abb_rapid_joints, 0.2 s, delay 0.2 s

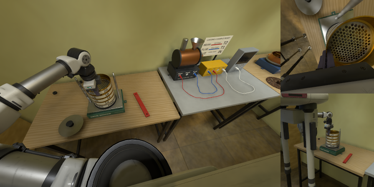R joints -78 103 85 113 76 88 54, 662 147 232, 1 0 -100, 100 0 1, 3. Torso joints 687. Base. Camera 246 -16 675, 63 -13 -77, -20 -98 0
MoveAbsJ [-77.6,103.4,85.3,113.5,76.0,88.3,53.8], vmax, fine, tool0;
g_MoveTo 2.8;
Set_torso [687.4];
Set_base [0.0,0.0,0.0];

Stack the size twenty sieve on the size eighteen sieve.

MoveAbsJ [-77.6,103.1,85.8,113.6,76.5,87.9,53.7], vmax, fine, tool0;
g_MoveTo 29.8;
